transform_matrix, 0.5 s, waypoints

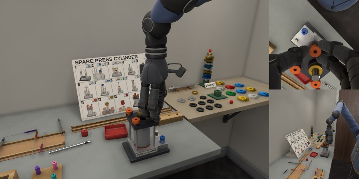R 488 62 961, -1 0 -100, -61 79 0, 13, tips 0 -20 175, 15 17 177, -15 15 177. Base. Camera 56 308 1234, 86 -36 -36, -39 -92 -2
matrix: -0.793 -0.609 -0.006 0.488 -0.609 0.793 0.000 0.062 0.005 0.004 -1.000 0.961; gripper: 0.013; thumb: 0.000 -0.020 0.175; index: 0.015 0.017 0.177; middle: -0.015 0.015 0.177
base: 0.000 0.000 0.000

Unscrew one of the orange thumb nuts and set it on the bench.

matrix: -0.001 -1.000 -0.003 0.489 -1.000 0.001 -0.004 0.064 0.004 0.003 -1.000 0.964; gripper: 0.000; thumb: 0.000 -0.006 0.170; index: 0.015 0.005 0.173; middle: -0.015 0.004 0.173
